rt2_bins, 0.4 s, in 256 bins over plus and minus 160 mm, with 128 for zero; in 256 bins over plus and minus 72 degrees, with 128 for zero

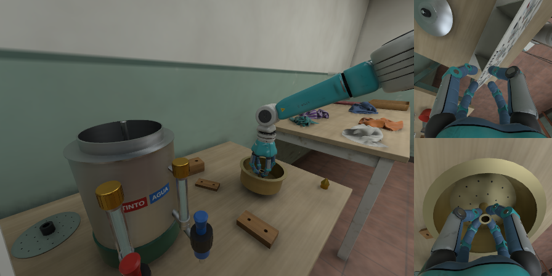R 482 -474 72, 0 1 -100, -92 39 0, 14, tips 0 -11 122, 16 0 123, 0 16 123, -11 0 122. L 354 351 333, 0 -1 -100, -10 -99 1, 30, tips 0 22 123, 22 0 123, 0 -22 123, -22 0 123. Base. Camera 156 -47 393, 80 -48 -35, -51 -86 0

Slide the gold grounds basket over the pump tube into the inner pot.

0 126 162 190 128 129 129 255 128 128 128 128 129 127 129 127 127 128 129 129 128 128 128 128 128 128 194 128 128 128 128 128 128 128 128 128 128 128 128 128 128 128
